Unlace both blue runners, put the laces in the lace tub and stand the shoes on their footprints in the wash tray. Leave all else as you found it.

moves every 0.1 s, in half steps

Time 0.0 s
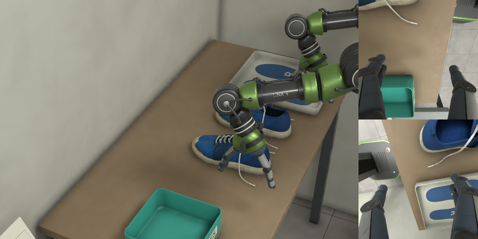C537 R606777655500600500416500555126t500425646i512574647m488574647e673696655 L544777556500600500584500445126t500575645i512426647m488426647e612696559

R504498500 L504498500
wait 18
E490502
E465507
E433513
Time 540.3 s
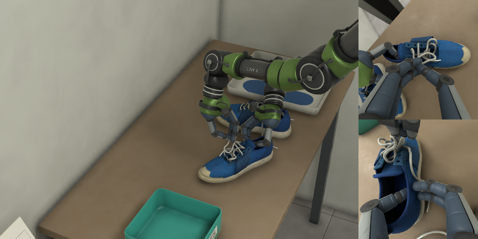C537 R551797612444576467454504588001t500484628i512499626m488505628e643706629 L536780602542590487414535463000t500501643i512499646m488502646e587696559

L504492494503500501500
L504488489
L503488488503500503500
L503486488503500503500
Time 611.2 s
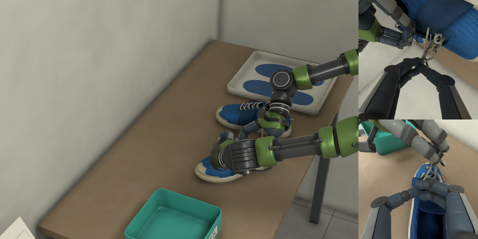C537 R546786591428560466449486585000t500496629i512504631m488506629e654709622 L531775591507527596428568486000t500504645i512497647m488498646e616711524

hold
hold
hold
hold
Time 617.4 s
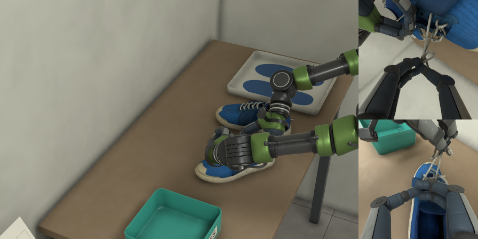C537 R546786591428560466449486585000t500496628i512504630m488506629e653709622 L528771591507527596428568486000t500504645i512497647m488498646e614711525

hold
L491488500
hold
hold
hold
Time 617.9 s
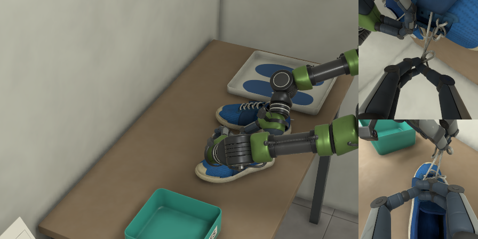C537 R546786591428560466449486585000t500496628i512504630m488506629e653709622 L527771591507527596428568486000t500504645i512497647m488498646e614711525

L491488500
R515516500 L489486500
L487484501
hold
hold
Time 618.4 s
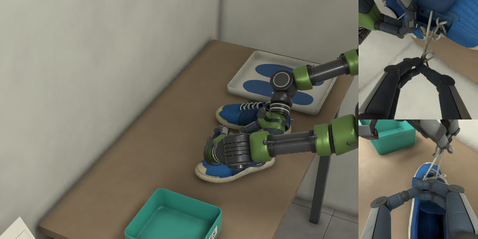C537 R546786591428560466449486585000t500496628i512504630m488506629e654709622 L527770592507527596428568486000t500504645i512497647m488498646e614711525

hold
hold
L493490499
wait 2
L493490499
L491488500
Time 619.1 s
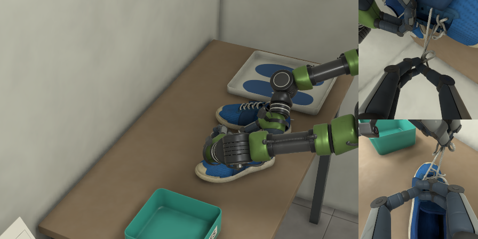C537 R546786591428560466449486585000t500496628i512504630m488506629e654709622 L526770591507527596428568486000t500504645i512497647m488498646e614710525

L489486500
L489486500
L489486500
hold
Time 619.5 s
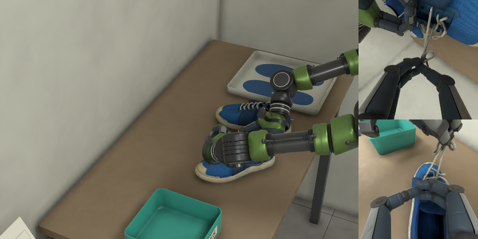C537 R546786591428560466449486585000t500496628i512504630m488506629e654709622 L526769592507527596428568486000t500504645i512497647m488498646e613710525

hold
hold
hold
hold
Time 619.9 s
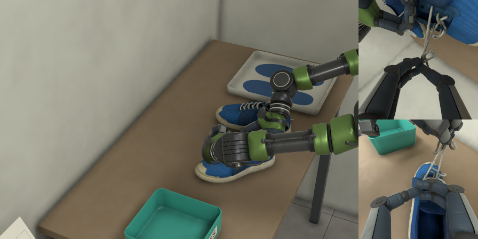C537 R546786591428560466449486585000t500496628i512504630m488506629e654709622 L525769592507527596428568486000t500504645i512497647m488498646e613710525

hold
L491488500
L489486500
L489484500
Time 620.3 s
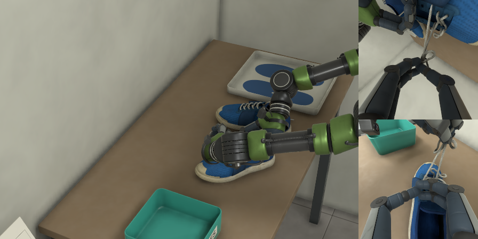C537 R546786591428560466449486585000t500496628i512504630m488506629e654709622 L525769592507527596428568486000t500504645i512497647m488498646e613710525

L489484500
hold
hold
hold
hold
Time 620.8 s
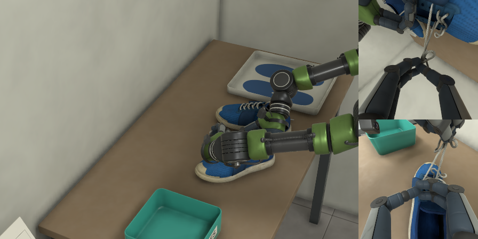C537 R546786591428560466449486585000t500496628i512504630m488506630e654709622 L525768592507527596428568486000t500504645i512497647m488499646e613710525

L491488500
hold
L491488500
L491488500
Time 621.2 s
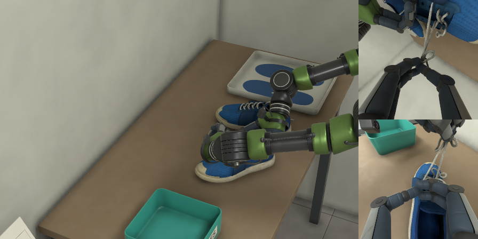C537 R546786591428560466449486585000t500496628i512504630m488507630e654709622 L525768592507527596428568486000t500504645i512497647m488499646e613710525

L489486500
L487484501
L487484501
hold
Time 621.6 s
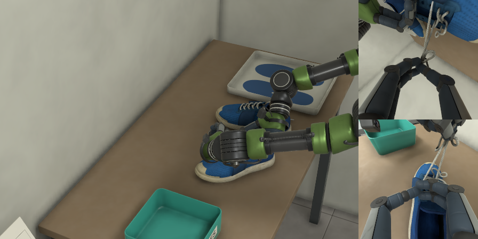C537 R546786591428560466449486585000t500496628i512504630m488507630e654709622 L524768592507527596428568486000t500504645i512497647m488499646e612710525

hold
hold
hold
hold
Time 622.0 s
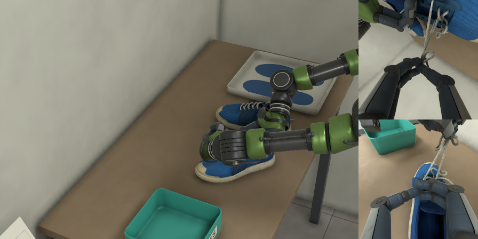C537 R546786591428560466449486585000t500496628i512504630m488507630e654709622 L524767592507527596428568486000t500504645i512497647m488499646e612710525

hold
hold
L491488500
L491486500
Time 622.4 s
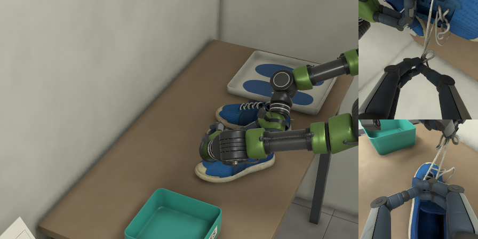C537 R546786591428560466449486585000t500496628i512504630m488507630e654709622 L524767592507527596428568486000t500504645i512497647m488499646e612710525

L489484500
L487484499
L487484499
hold
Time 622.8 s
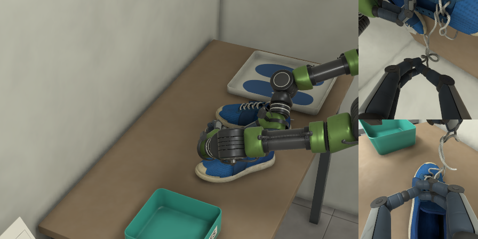C537 R546786591428560466449486585000t500496628i512504630m488507630e654709622 L522766592506526596427567486000t500503644i512498647m488498646e611710525

hold
hold
hold
hold
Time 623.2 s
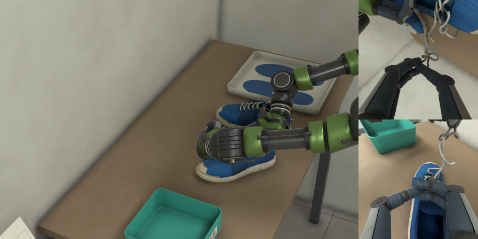C537 R547786591428561466449486585000t500496628i512504630m488506629e654709622 L522765592506526596427567486000t500503644i512498646m488498646e611710525

hold
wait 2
R506510499
R504506500
R502502499
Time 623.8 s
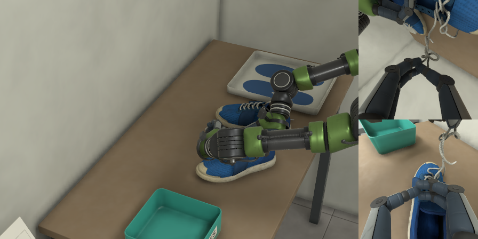C537 R547786591428561466449486585000t500496628i512504630m488506629e654709622 L522765592506526596427567486000t500503644i512498647m488498646e611710525

R500498500
hold
hold
hold
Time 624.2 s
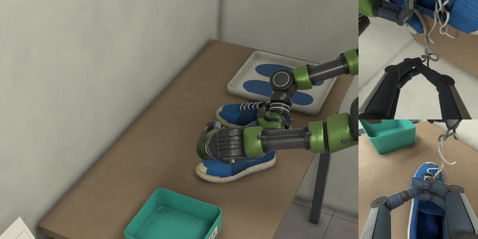C537 R546786591428561466449487585000t500496628i512504630m488505629e654709622 L522765592506526596427567486000t500503644i512498646m488498646e611710525

hold
hold
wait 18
R504500500
R508486503t500498501i500501500m500501501
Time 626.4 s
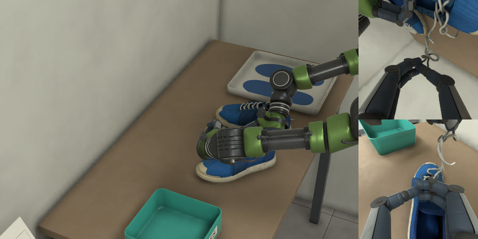C537 R546786591428561466449487585000t500496628i512504630m488505630e654709622 L522765592506526596427567486000t500503644i512498647m488498646e611710525

R512468508499502498500t500492501i500507500m500507501 L504498500498502501500
R520452524499504494500t500486501i500512500m500513501 L517496490488508503500
R528446542497508488500t500486500i500514500m500513500 L532496479476516504500
R538452564496512482500 L545498469467522504500
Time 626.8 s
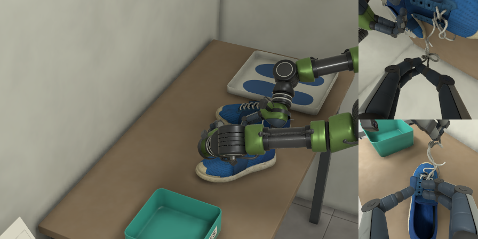C537 R549779595430564467451490586016t500483629i512515630m488516630e659710622 L524765590511534594426565485000t500503644i512498646m488498646e613710525

R546460578496516477500 L551500466461524502500
R552474586497518475500 L555508466457524502500
R557488584497518475500 L558516467455522503500
R545496561498514481500 L560526467455520503500
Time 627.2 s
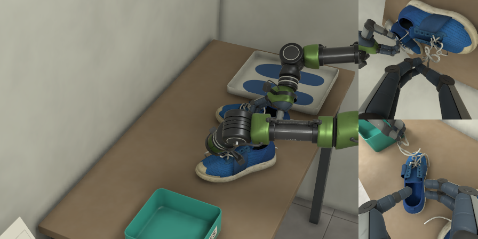C537 R556775607436571472457497590022t500480629i512519631m488519630e666711623 L532767585520552583423561481000t500503644i512498646m488498646e617711524

R526500534 L562534468455518503500
L564540471455518503500
L564548476453516503500
L562556483453514503500
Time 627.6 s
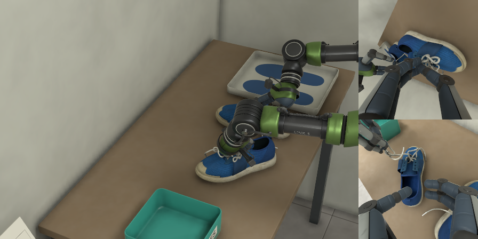C537 R559775611438574474460499592022t500480629i512519631m488519630e668711623 L542773580527571566420554474000t500503644i512498646m488498646e623711523

L562562487453512503500
L558566493457510502500
L553568496463508501500
L548570498471508500500
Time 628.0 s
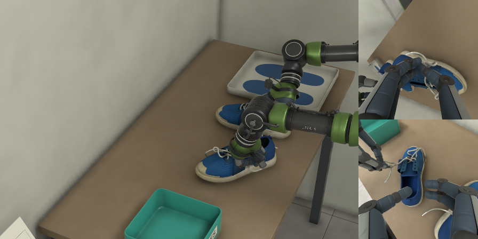C537 R559775612438574474460499592022t500480629i512519631m488519630e668711623 L552786578529585543417545466000t500503644i512498646m488498646e626711522

L539566500478506499500
L527546501
L515526500493502499500
hold
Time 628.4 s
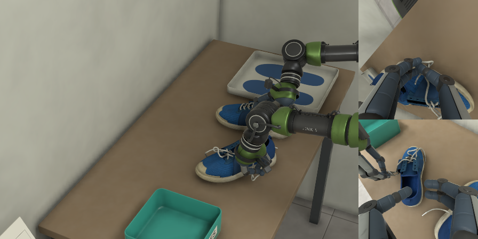C537 R559775612438574474460499592022t500480629i512519631m488519630e668711623 L556793578531588535417543465000t500503644i512498646m488498646e625711522

hold
hold
hold
R499532498501504497500 Lt500480487i500516490m500514491
R495562498502508495500 Lt500498496i500499497m500498498
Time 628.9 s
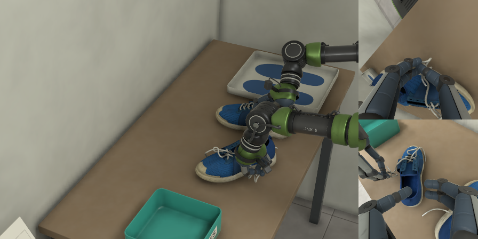C537 R559778612438574475461499592022t500480629i512519631m488519630e668711623 L556793578531588535417543465000t500503644i512498646m488498645e625711522

R489582496502510495500 Lt500517500i500479500m500482500
R485580496501510497500 Lt500524502i500473501m500476502
R481568497499506503500 Lt500528503i500470502m500475502
R481556497 Lt500521502m500480501
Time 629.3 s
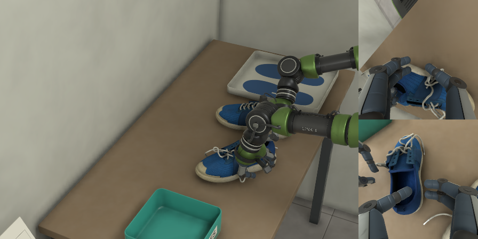C537 R556790611438575477465500594022t500480629i512519631m488519630e662710624 L556793578531588535417543465035t500526645i512473647m488476647e625711522

R486536498 Lt500509501i500493500m500491500
R493518499499500503500 L502496499
L498482496t500499500i500502500
Rt500500501 L494466492
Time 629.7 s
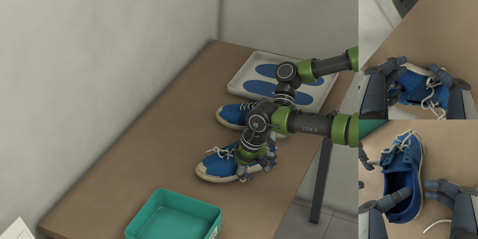C537 R555793611437574477465500594022t500480629i512519631m488519630e658710625 L556792577531588535417543465045t500532646i512469647m488470647e625711522

L488450492497502499500
L482438495494506496500
L473424503488512492500
L466414511482516489500
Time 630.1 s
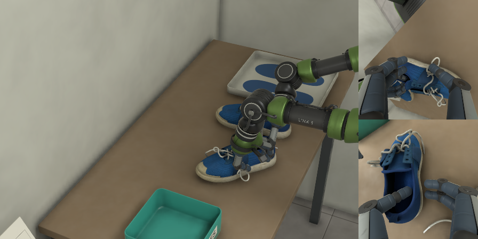C537 R555793611437574477465500594022t500480630i512519631m488519630e657710625 L553782577534589531417544466044t500531645i512470647m488470647e624711523

L460408518477520484500
L461410520477520484500
L473432514483514488500
L486460508
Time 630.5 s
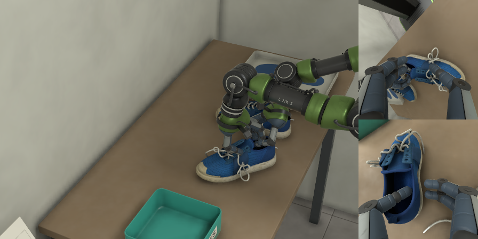C537 R555794611437574477465500594022t500480630i512519631m488519630e658710625 L547770579543589517417547469044t500531645i512470647m488470647e612710530

hold
L502494499499502498500
Rt500501499 L502498499
hold
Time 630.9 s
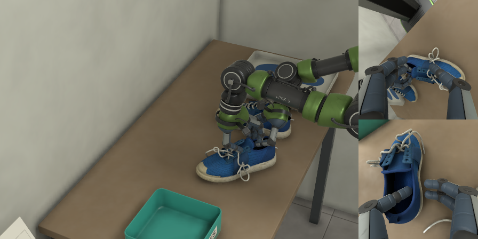C537 R555793611437574477466500594021t500480629i512519631m488519630e658710625 L547768579544588516417547470044t500531645i512470647m488470647e611710531

hold
Lt500502501i500498501m500498501
Lt500513503i500487503m500488503
Lt500528503i500476503m500477503
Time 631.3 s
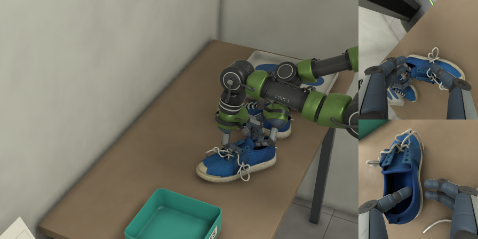C537 R555794611437574477466500594021t500481629i512519631m488519630e658710625 L547769579545588516417547470057t500538648i512464649m488464649e611710531

Lt500536500i500464500m500464500
Rt500499501 Lt500532497i500467497m500467497
hold
Lt500510498
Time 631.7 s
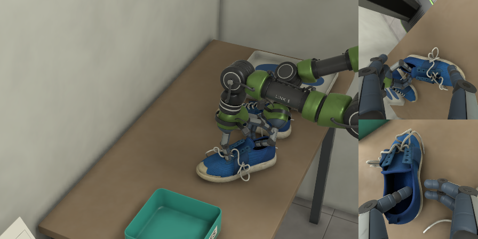C537 R555794611437574477465500594022t500480630i512519631m488519630e658710625 L547769579544588516417547470126t500573646i512428647m488429647e611710531

Lm500496499
hold
Rt500505500i500495500m500495500 Lt500491500i500508500m500509500
Lt500488500i500512500m500512500
Rt500505500i500495500 Li500512500m500512500
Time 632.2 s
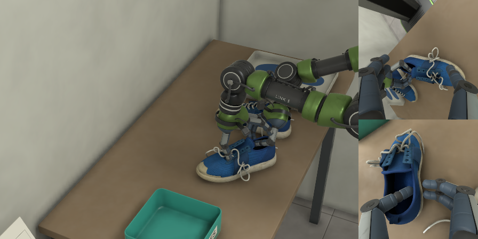C537 R555794611437574477465500594014t500483630i512515631m488515630e658710625 L547769579544588516417547470113t500566646i512436647m488436647e611710531

Rt500505500i500495500m500495500 Lt500490499i500511499m500511499
Rt500505500i500495500m500495500 Lt500490500i500511500m500511500
Rt500505500i500495500 Lt500489500i500511500m500512500
Rt500506500i500495500m500495500 Lt500489500i500512500m500512500
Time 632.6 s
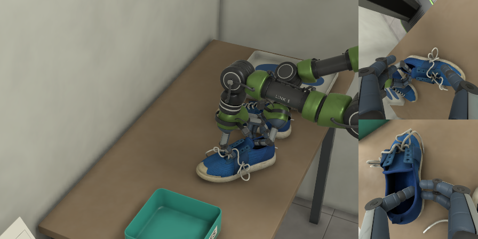C537 R555794611437574477465500594005t500488630i512510631m488511631e658710625 L547769579544588516417547470089t500555646i512449647m488449647e611710531

Rt500500499i500495500m500500501 Lt500489500i500512496m500512496
Rt500499499i500495500 Lt500489496i500512492m500512491
R502500499t500505497i500498499m500497498 Lt500489491i500513486m500513485
Rt500512493i500495496m500492495 Lt500488485i500512487m500511487
